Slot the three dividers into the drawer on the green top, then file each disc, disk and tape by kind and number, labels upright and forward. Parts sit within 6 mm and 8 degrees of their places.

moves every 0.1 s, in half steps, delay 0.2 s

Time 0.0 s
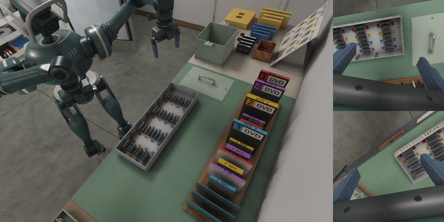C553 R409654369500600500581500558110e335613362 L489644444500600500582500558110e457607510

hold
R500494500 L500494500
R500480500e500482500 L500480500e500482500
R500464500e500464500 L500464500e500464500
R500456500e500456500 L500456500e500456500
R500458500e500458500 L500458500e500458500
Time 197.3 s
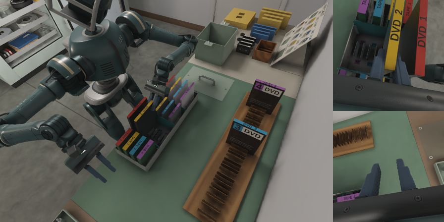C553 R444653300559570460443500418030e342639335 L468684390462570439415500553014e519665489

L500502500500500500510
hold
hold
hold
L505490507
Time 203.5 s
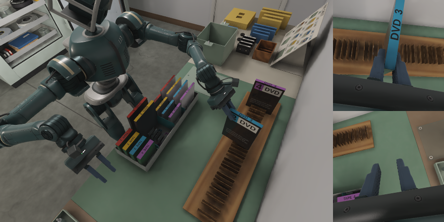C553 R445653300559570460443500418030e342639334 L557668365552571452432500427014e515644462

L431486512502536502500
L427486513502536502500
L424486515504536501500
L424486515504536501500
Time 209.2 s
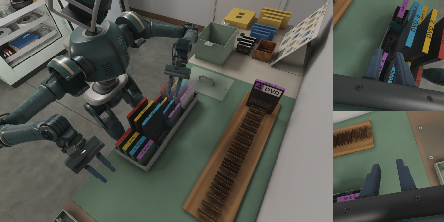C553 R444653300559570460443500418030e342639334 L497666397476570432406500533024e521656503

L588496522500466500500
L588500522500466500500
L588504522500464500500
L586508521500464500500
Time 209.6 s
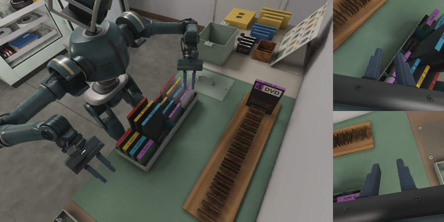C553 R444653300559570460443500418030e342639334 L516663402495570428400500507024e520653511

L585508523500464500500
L587508524500466500500e497490516
L587508524500466500500
L585508525500464498500
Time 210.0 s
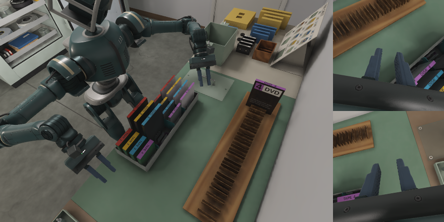C553 R444653300559570460443500418030e342639334 L538665409516570430403499477024e519652517

L585508525502464498500
L587506526500464500500
L585506525500466500500
L585508525500466500500
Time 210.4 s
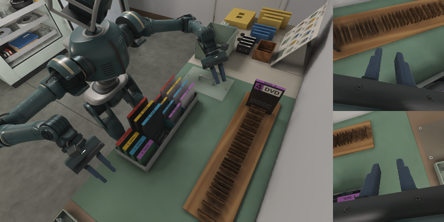C553 R444653300559570460443500418030e342639334 L554666414532570436411500454024e519651517

L585506525500464500500
L583506527500464498500
L579506526500466498500
L571506523500470500500
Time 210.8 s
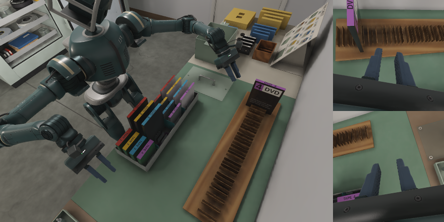C553 R444653300559570460443500418030e342639334 L573668420547570447426499432024e520651515

L556504518500478500500
L535502510500486498500
L517500505500492498500
hold
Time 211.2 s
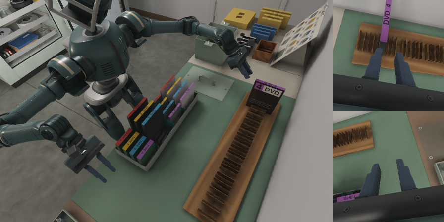C553 R445653300559570460443500418030e342639334 L589669425558570459443499418024e521651510

hold
L509512494
L521526487
L525534482
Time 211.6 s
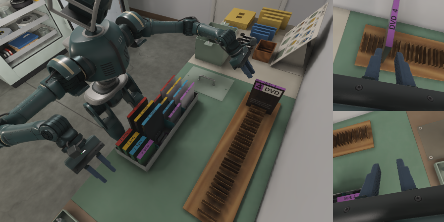C553 R444653300559570460443500418030e342639334 L591669426560570461446499416024e521651509

L528534481
L528536481
L525534482
L523528484
